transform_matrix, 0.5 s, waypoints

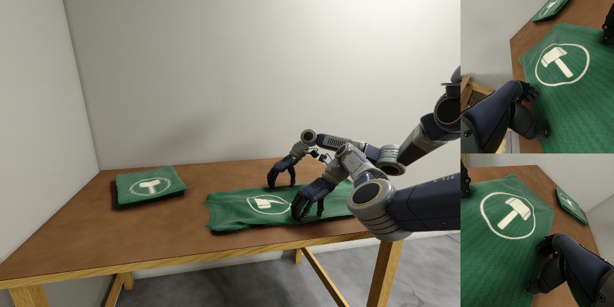R 549 -376 846, 1 1 -100, 84 55 1, 72, tips 15 3 125, 21 90 125, 4 90 125, -12 91 122, -27 89 109. L 426 -190 846, 2 1 -100, -84 -55 -2, 72, tips 15 -3 125, 21 -90 125, 4 -90 125, -13 -91 122, -27 -91 108. Base. Camera 391 517 1275, 40 -87 -30, -91 -41 -2
right matrix: -0.548 0.837 0.013 0.549 0.837 0.548 0.005 -0.376 -0.003 0.014 -1.000 0.846; gripper: 0.072; thumb: 0.015 0.003 0.125; index: 0.021 0.090 0.125; middle: 0.004 0.090 0.125; ring: -0.012 0.091 0.122; little: -0.027 0.089 0.109
left matrix: 0.550 -0.835 0.017 0.426 -0.835 -0.550 0.009 -0.190 0.001 -0.019 -1.000 0.846; gripper: 0.072; thumb: 0.015 -0.003 0.125; index: 0.021 -0.090 0.125; middle: 0.004 -0.090 0.125; ring: -0.013 -0.091 0.122; little: -0.027 -0.091 0.108
base: 0.000 0.000 0.000

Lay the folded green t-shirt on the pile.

right matrix: -0.548 0.837 0.013 0.550 0.837 0.548 0.005 -0.375 -0.003 0.014 -1.000 0.835; gripper: 0.073; index: 0.021 0.091 0.125; middle: 0.004 0.091 0.125; ring: -0.012 0.090 0.122; little: -0.028 0.093 0.108
left matrix: 0.550 -0.835 0.017 0.426 -0.835 -0.550 0.009 -0.190 0.001 -0.019 -1.000 0.835; ring: -0.013 -0.090 0.122; little: -0.027 -0.092 0.108
